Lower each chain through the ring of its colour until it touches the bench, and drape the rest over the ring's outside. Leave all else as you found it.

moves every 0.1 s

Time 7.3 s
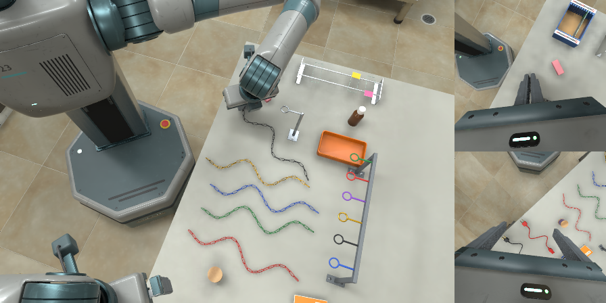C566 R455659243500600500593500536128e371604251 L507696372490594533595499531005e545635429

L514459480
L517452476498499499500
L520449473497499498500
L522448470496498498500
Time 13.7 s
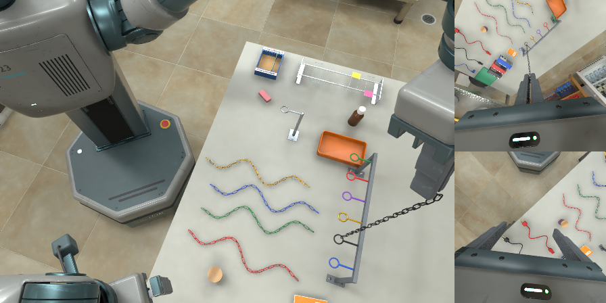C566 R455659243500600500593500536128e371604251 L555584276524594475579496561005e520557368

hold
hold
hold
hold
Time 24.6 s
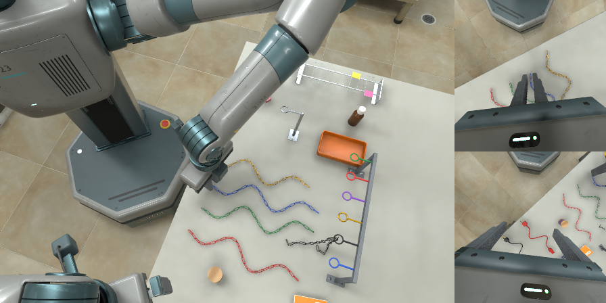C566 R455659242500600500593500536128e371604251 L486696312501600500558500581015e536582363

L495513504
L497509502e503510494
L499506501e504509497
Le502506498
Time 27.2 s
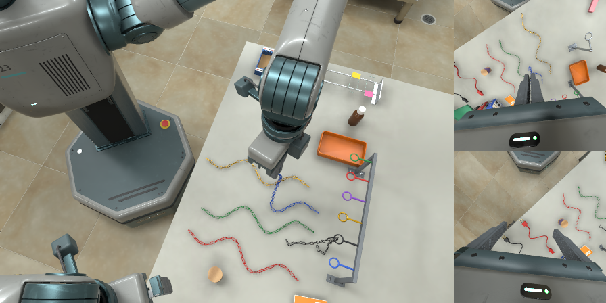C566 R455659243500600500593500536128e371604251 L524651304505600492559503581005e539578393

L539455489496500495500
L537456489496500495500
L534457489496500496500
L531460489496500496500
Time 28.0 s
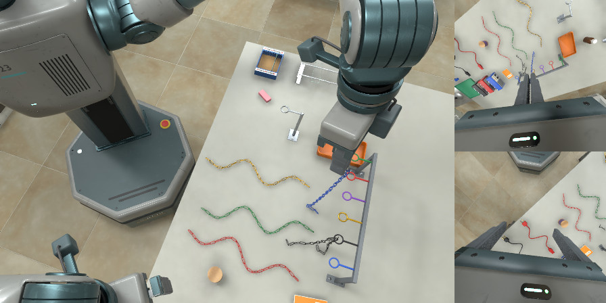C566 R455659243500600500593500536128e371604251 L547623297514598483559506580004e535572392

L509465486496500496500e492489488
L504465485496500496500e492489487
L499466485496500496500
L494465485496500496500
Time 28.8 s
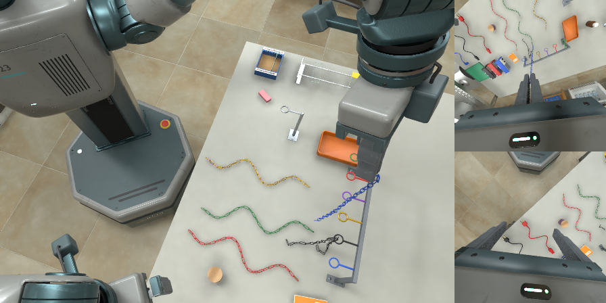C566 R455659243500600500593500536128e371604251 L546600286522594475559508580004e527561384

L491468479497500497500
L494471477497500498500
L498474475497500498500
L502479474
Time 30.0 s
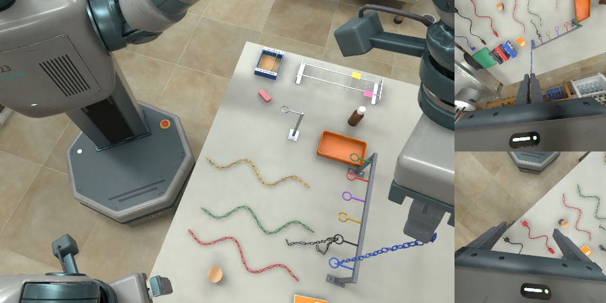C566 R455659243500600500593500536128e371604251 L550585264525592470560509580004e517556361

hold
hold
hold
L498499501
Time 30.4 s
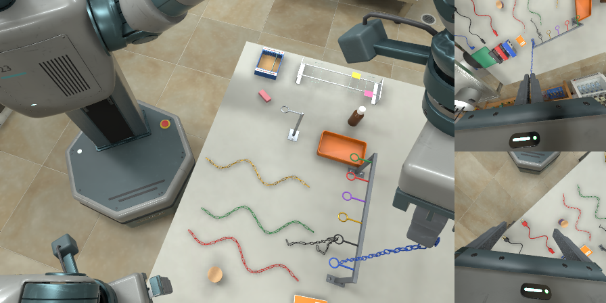C566 R455659243500600500593500536128e371604251 L551585263525592470560509580004e517557360

hold
hold
hold
hold
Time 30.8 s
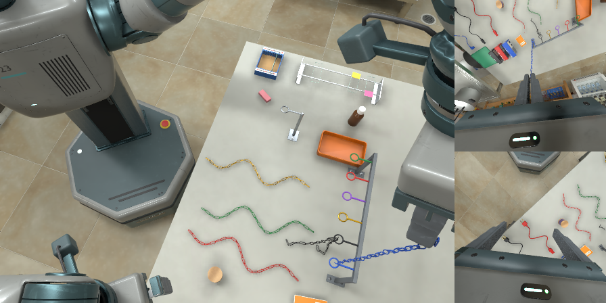C566 R455659243500600500593500536128e371604251 L551585263525592470560509580004e517557360

hold
hold
hold
hold
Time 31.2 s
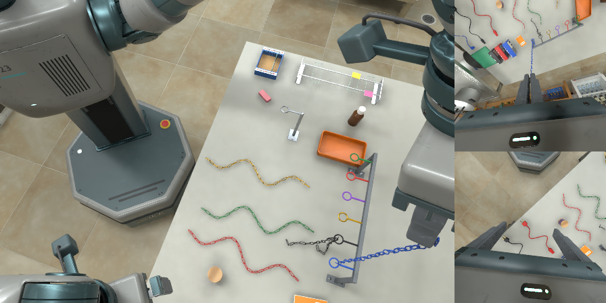C566 R455659243500600500593500536128e371604251 L551585263525592470560509580004e517557360

hold
hold
hold
hold
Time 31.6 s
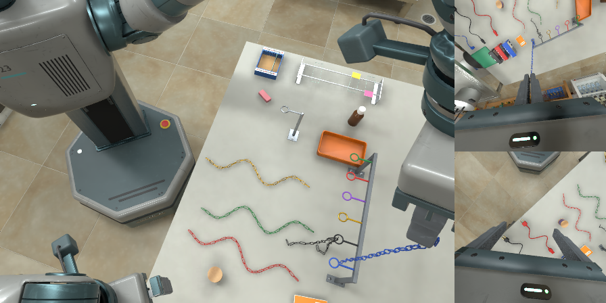C566 R455659243500600500593500536128e371604251 L551585263525592470560509580004e517557360

hold
hold
L498499501
L498500502
L498501502
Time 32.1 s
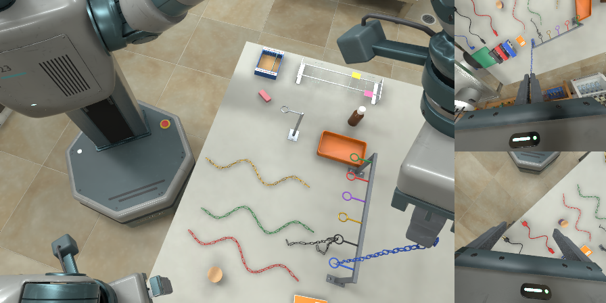C566 R455659243500600500593500536128e371604251 L550585263525592470560509580004e517557360

L498502502
L498504501
L498506501
L499512502
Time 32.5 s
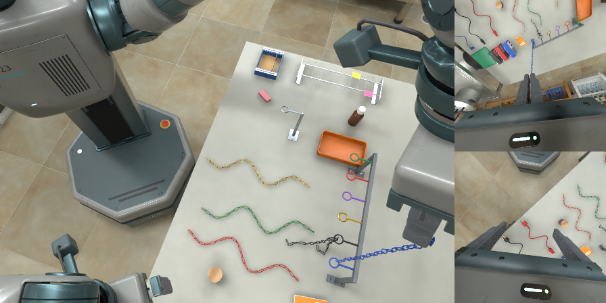C566 R455659243500600500593500536128e371604251 L550587264525592470560509580004e518558361

L499518502
L499528501
L498536501
L498545501
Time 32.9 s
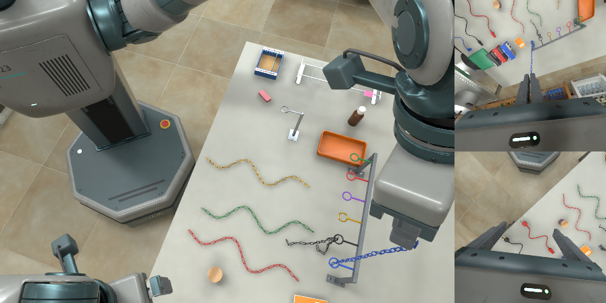C566 R455659243500600500593500536128e371604251 L551596264526592470560509580004e522561364

L498550501
L498550501
L498546501
L498537501
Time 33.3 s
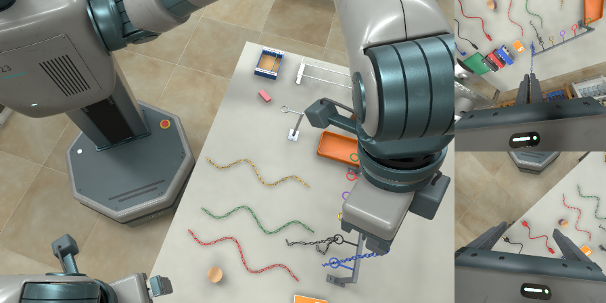C566 R455659243500600500593500536128e371604251 L551613264526592470560509580004e528566368

L497530502500500501500
L490520504501500501500
L482514507502500502500e504506499
L471511510503501502500
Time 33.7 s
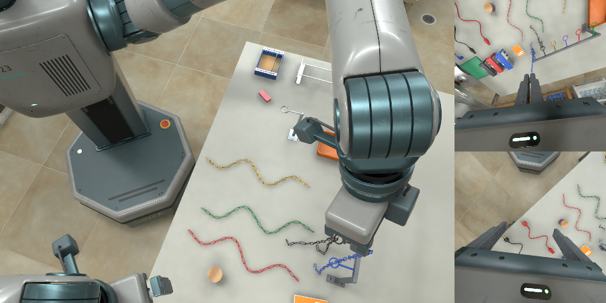C566 R455659243500600500593500536128e371604251 L548622265525592471560509580004e530569369

L463514514504501503500
L456520517505500504500
L451526518505500505500
L451533518506500505500
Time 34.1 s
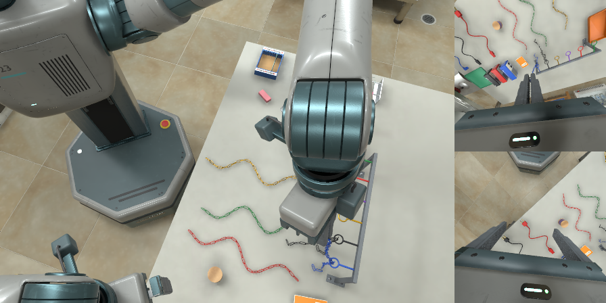C566 R455659243500600500593500536128e371604251 L534629269521595475560508580004e530568371

L454538517506501505500
L460544515506501505500
L465548513506501505500e505513486
L472552510506500505500e506516483
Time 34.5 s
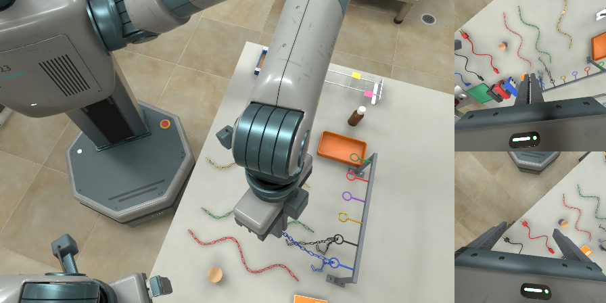C566 R455659243500600500593500536128e371604251 L520644274516597482560505580004e530570368

L479556508506500505500e507520481
L487558505505500505500e507522480
L494559503505500505500e508525479
L501559501505501505500e509529478
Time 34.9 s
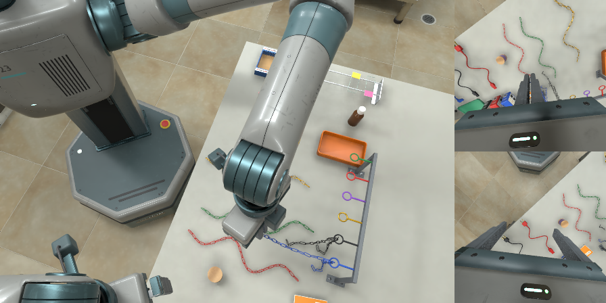C566 R455659243500600500593500536128e371604251 L514665276510599489560503580004e533577362

L508558498505501504500e508531477
L516556495505501504500e508533477
L523553493505500504500e507534478
L526547491505500504500
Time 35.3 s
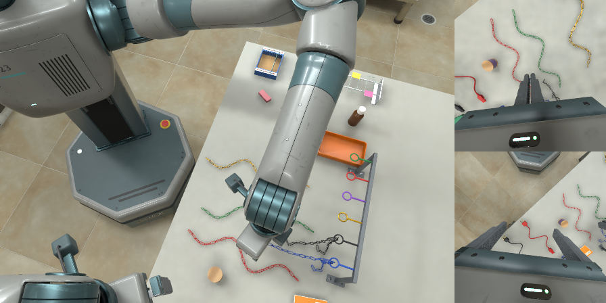C566 R455659242500600500593500536128e371604251 L519685274504600495560501580004e536587355

L527539491504500503500
L523528492503500502500
L518518494
L510509497
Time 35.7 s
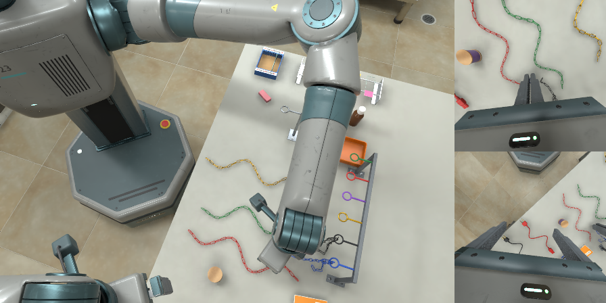C566 R455659242500600500593500536128e371604251 L528697271500600500560500580004e537596350

L504503499500500500500
hold
hold
hold
hold
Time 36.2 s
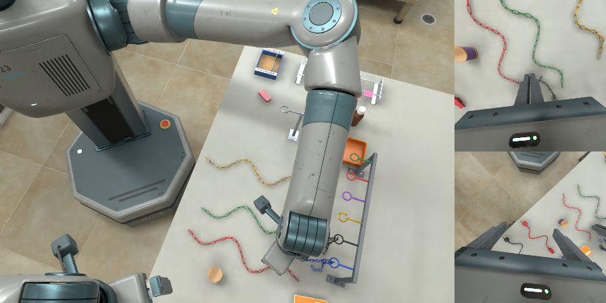C566 R455659243500600500593500536128e371604251 L529698271500600500560500580004e537597349

hold
L499498501500500500510
hold
hold
hold
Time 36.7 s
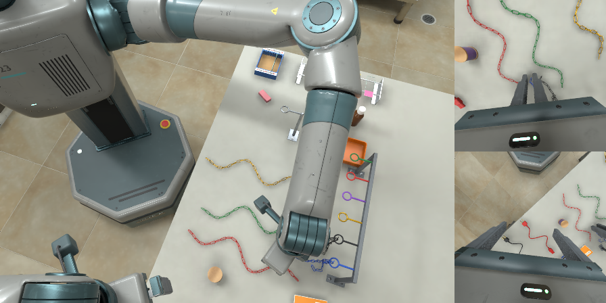C566 R455659243500600500593500536128e371604251 L529698271500600500560500580014e537596349

L498495501
L497488502500499499500
L490481505
L480476511500498500500
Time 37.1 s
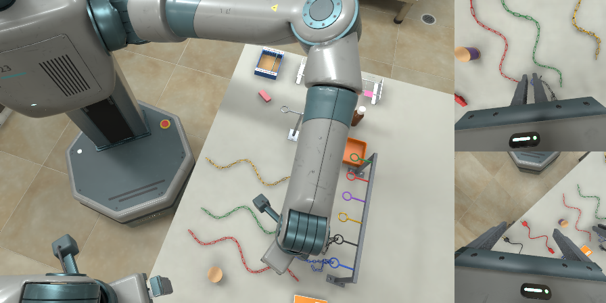C566 R455659242500600500593500536128e371604251 L528695271500600500560500580014e537595350

L467476518
L457480524500498500500
L449486528e497485508
L445492530500498500500
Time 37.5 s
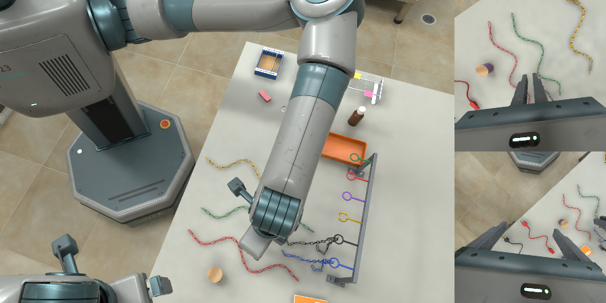C566 R455659243500600500593500536128e371604251 L515688278501600500558500582014e536588355

L443497531
L443502531501498501500
L446505530
L452507526501498501500
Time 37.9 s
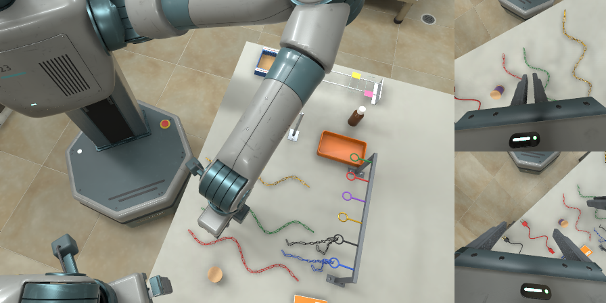C566 R455659243500600500593500536128e371604251 L496688288500600500556500583014e533583354

L462508521e493497488
L472508516500498501500
L482507510
L490503505
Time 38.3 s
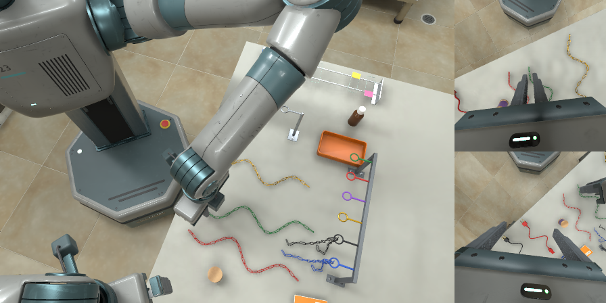C566 R455659243500600500593500536128e371604251 L485691294500600500554500584014e531581351

hold
L498499501
hold
hold
L494506504
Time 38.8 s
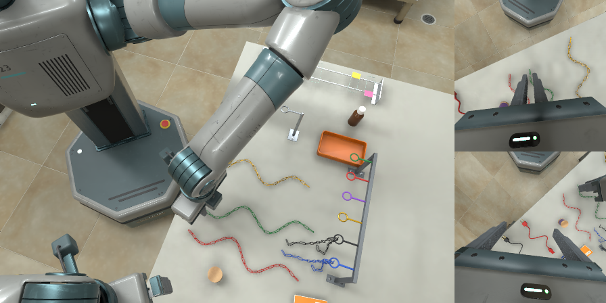C566 R455659243500600500593500536128e371604251 L484692294500600500554500584014e531581351

L490513507
L488518508
L490517506
L494514504
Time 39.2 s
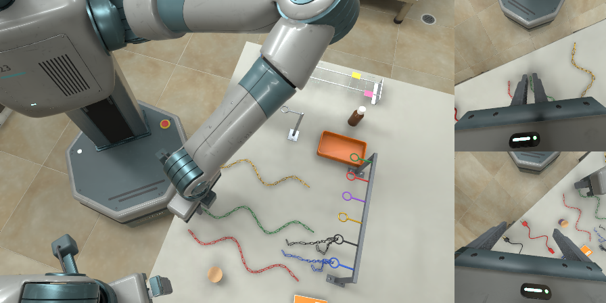C566 R455659242500600500593500536128e371604251 L480698296500600500554500584014e530583347

L497510502
hold
L499502501
L499500500
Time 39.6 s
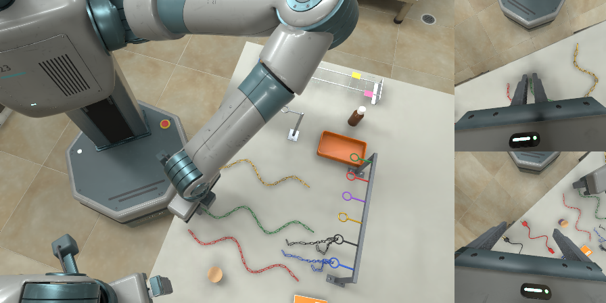C566 R455659243500600500593500536128e371604251 L480700296500600500554500584014e530584346

hold
L499499500500500499485
hold
hold
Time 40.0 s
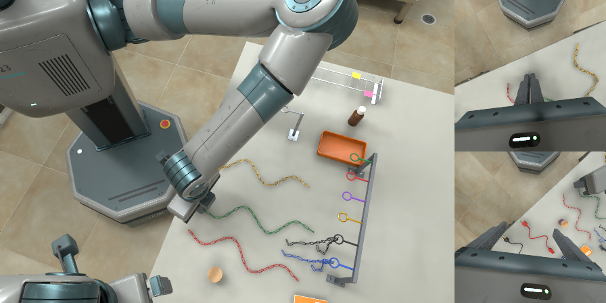C566 R455659243500600500593500536128e371604251 L480700296500600500554500584004e530584345

hold
L500497501
L504490499
L510480498
L516468496e508494522
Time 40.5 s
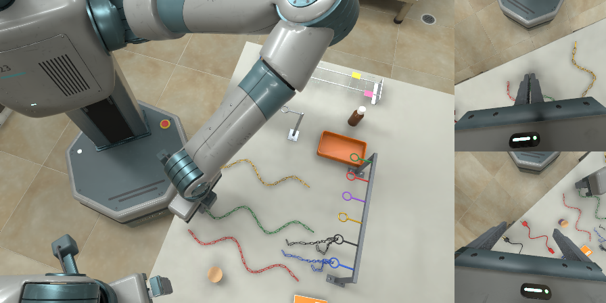C566 R455659242500600500593500536128e371604251 L482697296500600500554500584004e530582347

L522459495
L527453494500500499500
L531449493499500498500
L534448492
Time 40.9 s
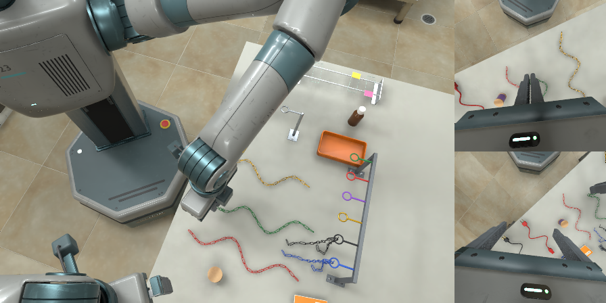C566 R455659243500600500593500536128e371604251 L491682294501600499554500584004e533579359

L537447491499500497500
L539449491499500497500e504494523
L541451491499500497500
L542453491499500496500
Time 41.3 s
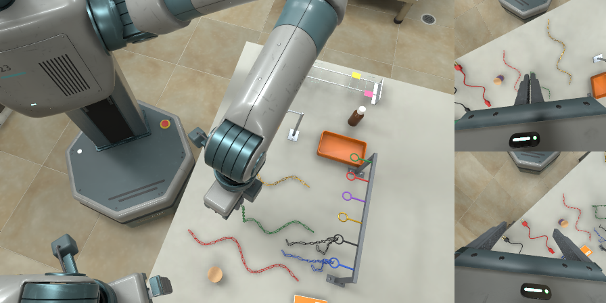C566 R455659243500600500593500536128e371604251 L505665291503600498554500584004e534576369

L542455491498500496500
L541455490498500495500
L540455491498500495500
L539455491498500495500
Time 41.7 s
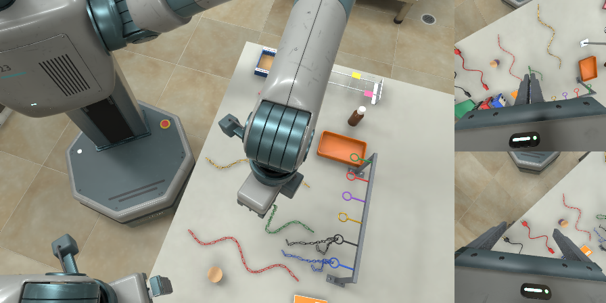C566 R455659243500600500593500536128e371604251 L520649288507600496554500584004e534573374

L538455492498500496500
L536457494498500496500e497495501
L534458495498500496500
L531461497498500495500
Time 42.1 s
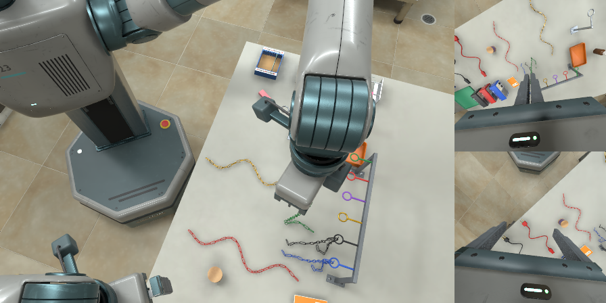C566 R455659243500600500593500536128e371604251 L533634286511599494554499584004e532570375

L529462498498500495500
L525464501498500495500
L521465503498500496500
L518466506497500496500
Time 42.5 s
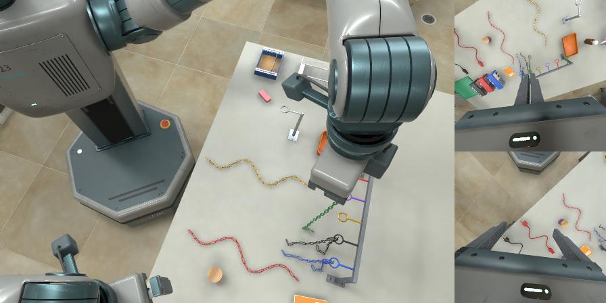C566 R455659243500600500593500536128e371604251 L543622286516598491555499584004e530567376

L517466510498500496500
L514465514498500496500
L511465518498500496500
L508464521498499496500
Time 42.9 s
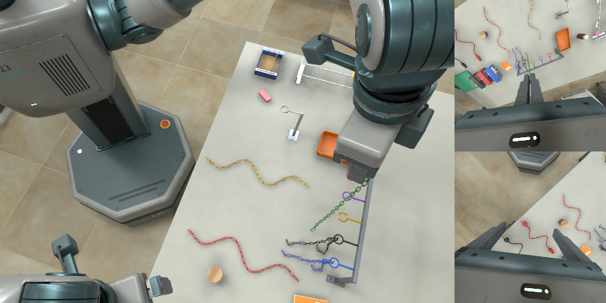C566 R455659243500600500593500536128e371604251 L548610290520597489555499584004e529564381

L507464523498500496500
L506464525498500496500e498496516
L506465527498500496500
L508467528498500496500
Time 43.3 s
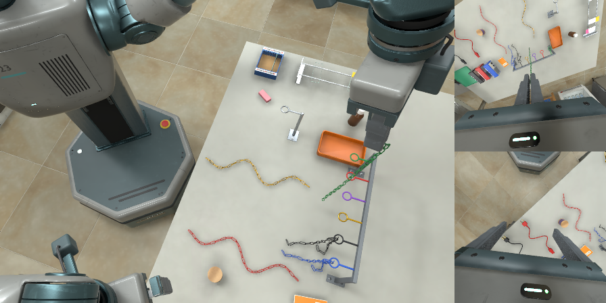C566 R455659243500600500593500536128e371604251 L551598298525596486554498584005e528562388

L511470529499500497500
L514473528499499497500
L516476527499499497500
L518480526
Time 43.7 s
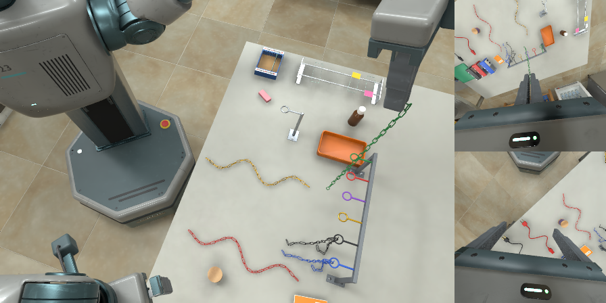C566 R455659243500600500593500536128e371604251 L555588308528595484554498584005e527562395

L519484526500500498500e497497516
L519487525e497497515
L518490523500500498500
L517494520
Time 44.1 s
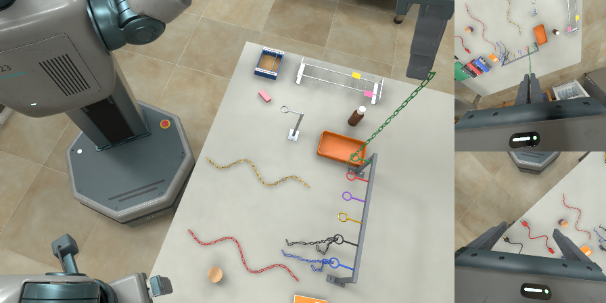C566 R455659243500600500593500536128e371604251 L562584317530594484554497584005e527561401

L517498517e501503509
L516501513500500500500e500501507
L513501511e499500506
L509501508e500500503
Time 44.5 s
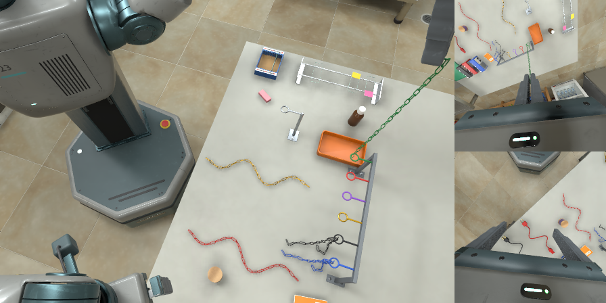C566 R455659243500600500593500536128e371604251 L568584322530594484554497584005e527562404

L505501505
L502500502
hold
hold
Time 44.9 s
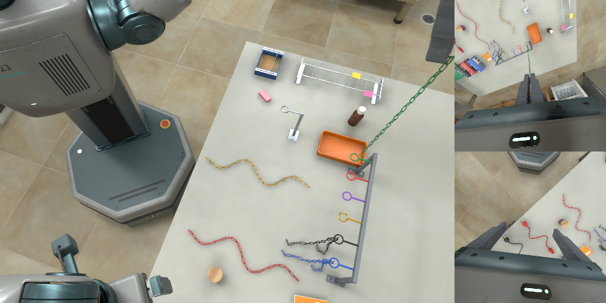C566 R455659243500600500593500536128e371604251 L570585323530594484554497584005e527562405

hold
hold
hold
L498499501
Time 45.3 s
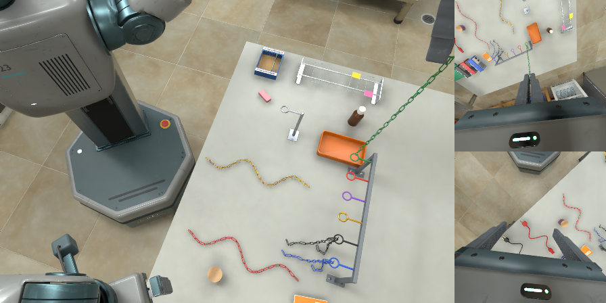C566 R455659243500600500593500536128e371604251 L570585323530594484554497584005e527562405

hold
hold
L498498501
hold
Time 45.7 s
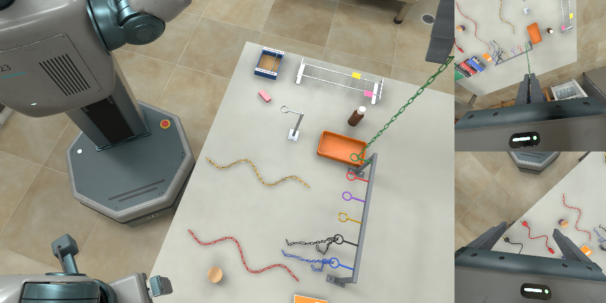C566 R455659243500600500593500536128e371604251 L570585323530594484554497584005e527562405

hold
hold
hold
hold
